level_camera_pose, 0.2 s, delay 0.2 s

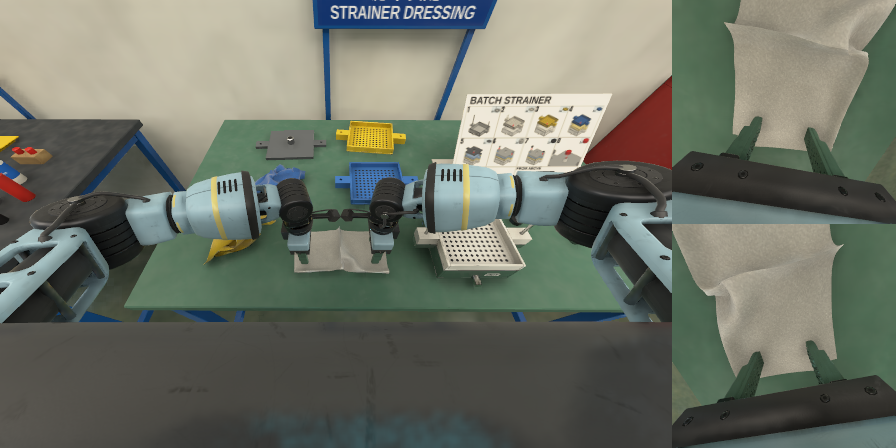R 108 558 312, 0 100 0, 0 0 100, 60. L -87 558 311, 1 100 1, 1 1 -100, 60. Base. Head 0 54. Camera 572, 0 81 58, 100 0 0
R527640328500600500500500600060 L478639328501600501501501400060 B500500500 E500500

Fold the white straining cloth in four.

R529640328 L476640327501600501501501400060
